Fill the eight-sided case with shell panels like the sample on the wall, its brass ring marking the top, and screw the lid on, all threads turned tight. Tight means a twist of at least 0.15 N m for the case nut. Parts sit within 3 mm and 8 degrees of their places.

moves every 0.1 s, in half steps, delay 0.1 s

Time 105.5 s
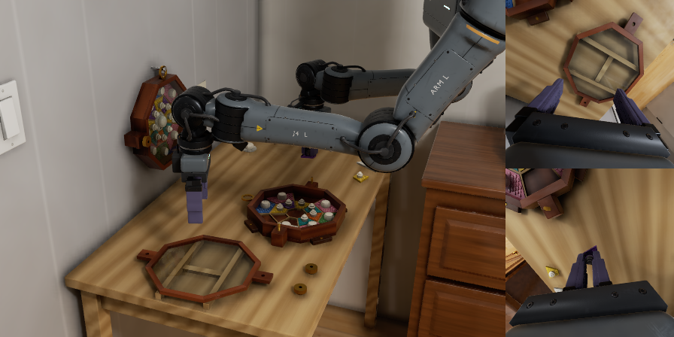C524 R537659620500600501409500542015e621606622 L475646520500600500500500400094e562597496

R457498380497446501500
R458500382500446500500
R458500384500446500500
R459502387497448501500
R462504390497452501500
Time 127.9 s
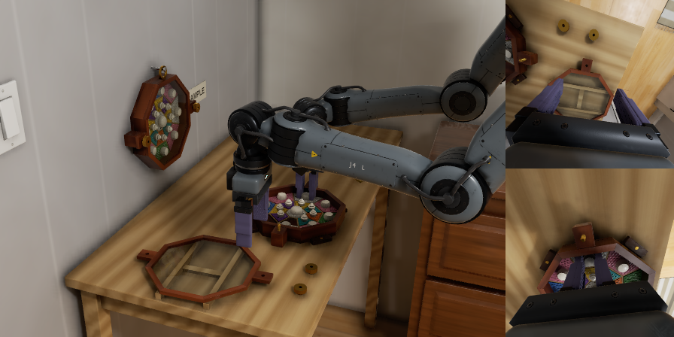C524 R535673588500600500594500466021e618599568 L503646498500600500472500404094e580597451

hold
R502500501500500500510
R500500500500500500509
hold
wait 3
R500488500
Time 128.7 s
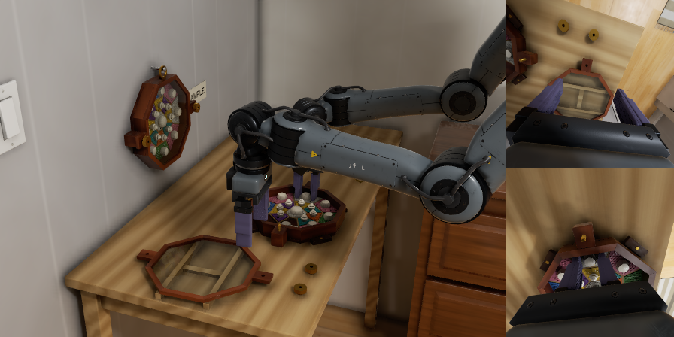C524 R535673588500600500594500466030e618599568 L503646498500600500472500404094e580597451

R500466500
R504454506500502500510
R512452518500506500500
R525462536501516498500
R541478555501526498500
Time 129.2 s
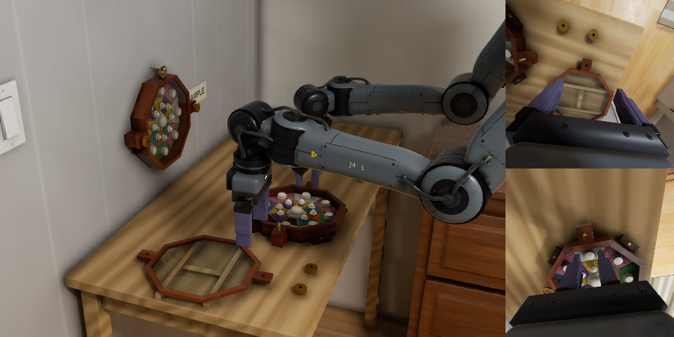C524 R537663591499600500593501462030e619601564 L503646498500600500472500404094e580597451

R552490575500532500500
R562496589500538500500
R567498597500542500500
R567500597500544500500
R567500597501544498500
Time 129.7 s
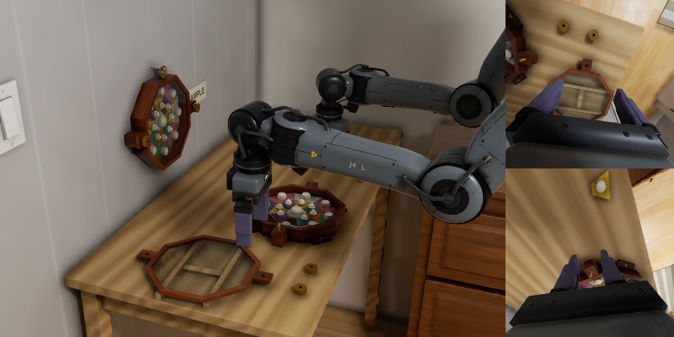C524 R551660611499600500577500436040e625602566 L503646498500600500472500404094e580597452

R567500597501544498500
R567500597500544500500
R567500597500542500500
R567500597503542499500
R569500598503544499500
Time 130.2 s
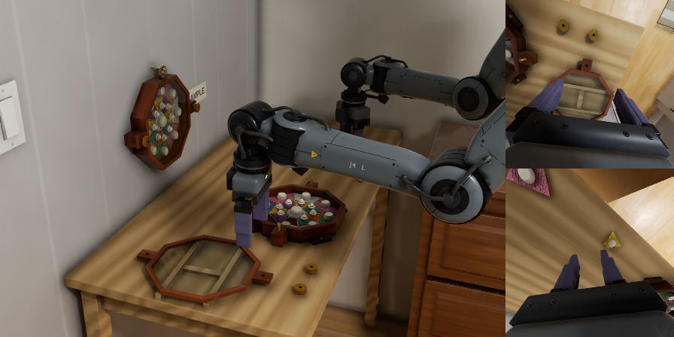C524 R570661639500600499543499410040e629601575 L503646498500600500472500404094e580597452

R566502595500542500500
R562506589500540500500
R553510579502536501500
R542514562503528499500
R531516542501518498500
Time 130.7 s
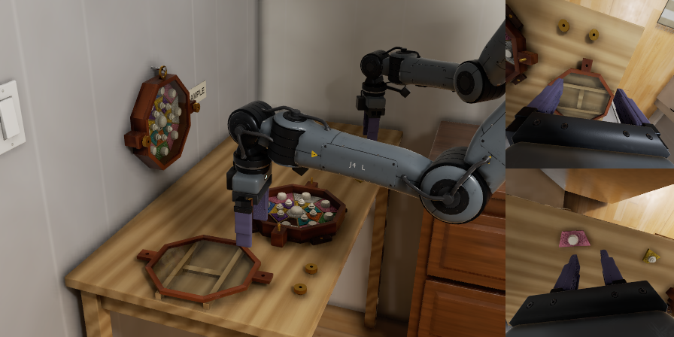C524 R587662664499600500505500400040e633596589 L503646498500600500472500404094e580597452

R516516524500510500500
R508512512
hold
hold
hold
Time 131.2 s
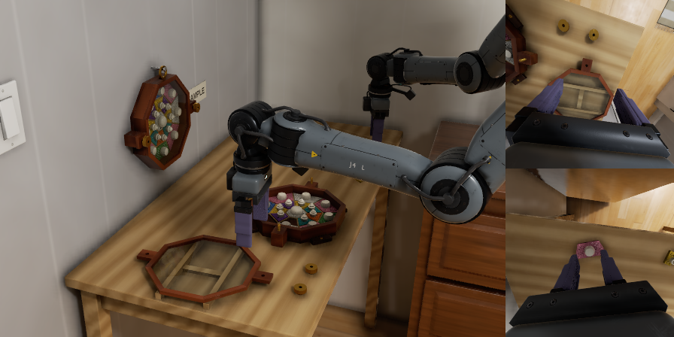C524 R592665671500600500495500400040e634592594 L503646498500600500472500404094e580597451

R500500500500502500500
R500504500
R498522499
R497538501
R500542500
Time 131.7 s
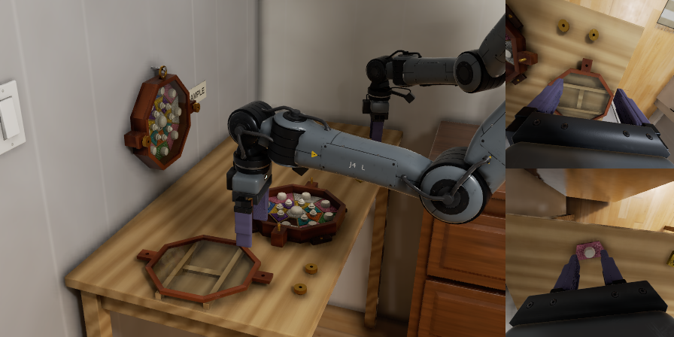C524 R592669671500600500494500400040e634592595 L503646498500600500472500404094e580597451

R502534501500500500460
R502520501
hold
hold
hold
